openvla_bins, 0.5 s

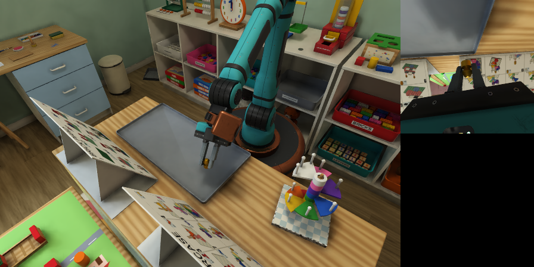R 19 93 739, -25 96 14, 89 29 -36, 21. Camera 688, -6 -72 -69

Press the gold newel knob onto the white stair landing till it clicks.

209 104 51 126 108 110 0
